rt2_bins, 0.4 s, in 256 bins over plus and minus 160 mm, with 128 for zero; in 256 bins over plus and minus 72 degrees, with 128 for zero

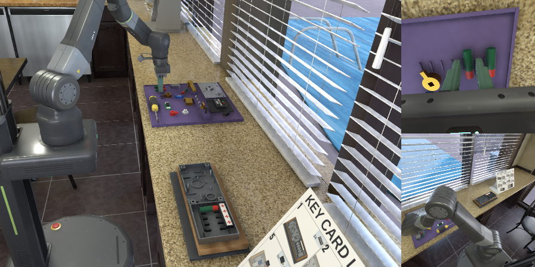R 462 358 895, 0 0 -100, 2 100 0, 23. Base. Camera 261 -1140 1544, 23 83 -51, 97 -24 5

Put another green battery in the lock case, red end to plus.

0 128 128 128 128 128 128 254 128 128 128
